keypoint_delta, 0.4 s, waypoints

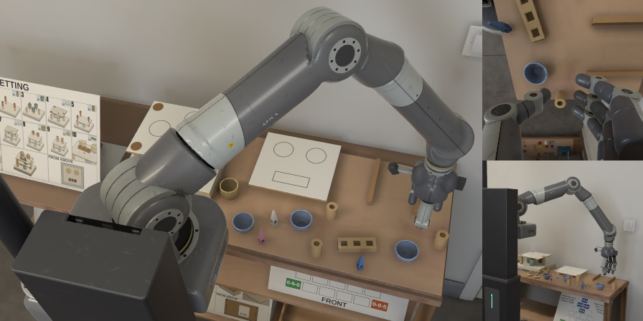R 359 1169 771, -1 100 0, 37 0 93, 37, tips 0 -32 174, 30 29 177, 0 29 177, -30 29 177. Camera 1302, -6 77 63, 100 7 0

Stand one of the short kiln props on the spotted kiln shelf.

R553516474499500494505500506t500496501i500504501m500503501r500503501
